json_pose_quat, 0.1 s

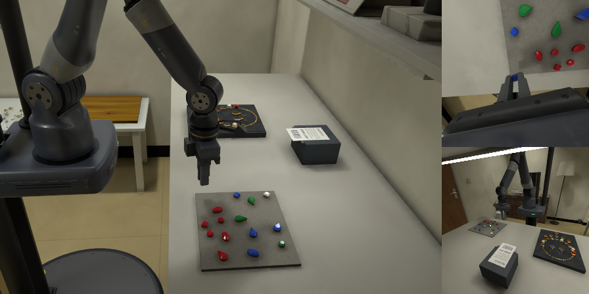R 408 -125 888, 0 0 -100, 19 -98 0, 14. Base. Camera 335 -870 1428, 13 85 -51, 99 -12 4
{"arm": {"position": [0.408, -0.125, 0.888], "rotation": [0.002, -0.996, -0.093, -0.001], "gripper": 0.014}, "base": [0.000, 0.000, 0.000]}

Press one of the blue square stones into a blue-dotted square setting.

{"arm": {"position": [0.422, -0.082, 0.898], "rotation": [0.002, -0.997, -0.080, -0.001], "gripper": 0.000}}
